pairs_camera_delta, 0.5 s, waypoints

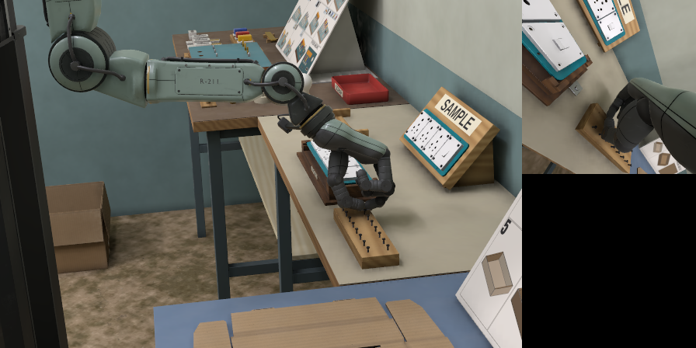R 180 65 1469, 10 99 -9, 99 -9 12, 0, tips 22 47 129, 25 65 131, 8 52 90, -14 49 79. Base. Camera 619, -4 -93 -36

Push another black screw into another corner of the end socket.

position x=-1 y=-11 z=-1 rotation rx=+0.1 ry=+0.0 rz=+0.0 grip=+1 thumb thumb_x=+0 thumb_y=+2 thumb_z=-1 index index_x=+0 index_y=-2 index_z=-1 middle middle_x=+0 middle_y=+0 middle_z=-4 ring ring_x=+0 ring_y=+0 ring_z=-3 | base forward=+0 left=+0 turn_left=+0.0
